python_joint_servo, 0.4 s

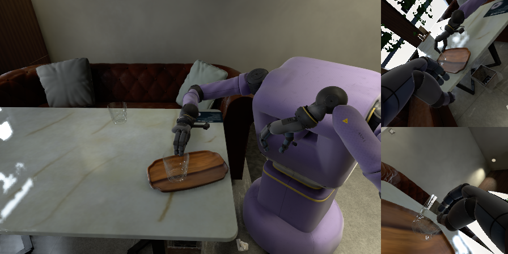R joints 80 57 -57 110 36 -24 39, 708 -197 84, 60 38 -70, 59 37 71, 3, tips 18 31 104, 26 49 106, 7 49 106. L joints 100 24 -45 116 73 -96 22, 545 57 160, 10 -2 -99, -56 82 -7, 28, tips 17 -18 106, 26 -62 106, 7 -62 106. Torso joints 83. Camera 1122 317 596, -57 -63 -53, -74 68 -1
right.servo_j([1.403, 0.991, -0.996, 1.919, 0.637, -0.411, 0.679])
right.gripper.move(0.003)
right.move_thumb(0.018, 0.031, 0.104)
right.move_index(0.026, 0.049, 0.106)
right.move_middle(0.007, 0.049, 0.106)
left.servo_j([1.743, 0.427, -0.777, 2.023, 1.275, -1.680, 0.389])
left.gripper.move(0.028)
left.move_thumb(0.017, -0.018, 0.106)
left.move_index(0.026, -0.062, 0.106)
left.move_middle(0.007, -0.062, 0.106)
torso.move(0.083)

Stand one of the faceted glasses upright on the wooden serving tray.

right.servo_j([1.381, 0.986, -0.993, 1.911, 0.619, -0.399, 0.682])
right.gripper.move(0.000)
right.move_thumb(0.018, 0.039, 0.102)
right.move_index(0.026, 0.043, 0.103)
right.move_middle(0.007, 0.046, 0.105)
left.servo_j([1.742, 0.427, -0.777, 2.021, 1.275, -1.679, 0.387])
left.move_thumb(0.017, -0.019, 0.105)
